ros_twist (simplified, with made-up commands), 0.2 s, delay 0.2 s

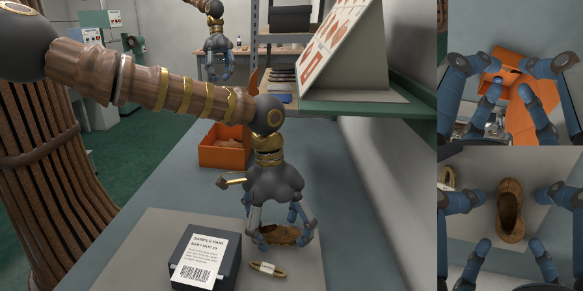R 815 -381 39, 15 -6 -99, 60 80 4, 95, tips 0 -57 179, 59 0 179, 0 57 179, -58 0 179. L 598 323 249, 10 -29 -95, 47 86 -21, 40, tips 0 30 179, 30 0 179, 0 -30 179, -30 0 179. Base. Camera 757 -877 500, -13 89 -44, 99 13 -4

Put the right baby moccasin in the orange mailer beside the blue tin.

right_twist: {linear: {x: 0.000, y: 0.000, z: 0.000}, angular: {x: 0.00, y: 0.00, z: 0.00}}
right_gripper: {position: 0.080}
right_thumb: {thumb_x: 0.000, thumb_y: 0.015, thumb_z: 0.000}
right_index: {index_x: -0.012, index_y: 0.000, index_z: 0.000}
right_middle: {middle_x: 0.000, middle_y: -0.014, middle_z: 0.000}
right_ring: {ring_x: 0.018, ring_y: 0.000, ring_z: 0.000}
left_twist: {linear: {x: 0.002, y: 0.000, z: -0.001}, angular: {x: 0.00, y: 0.00, z: 0.00}}
left_gripper: {position: 0.040}
left_thumb: {thumb_x: 0.000, thumb_y: 0.000, thumb_z: 0.000}
left_index: {index_x: 0.000, index_y: 0.000, index_z: 0.000}
left_middle: {middle_x: 0.000, middle_y: 0.000, middle_z: 0.000}
left_ring: {ring_x: 0.000, ring_y: 0.000, ring_z: 0.000}
cmd_vel: {linear: {x: 0.000, y: 0.000}, angular: {z: 0.00}}
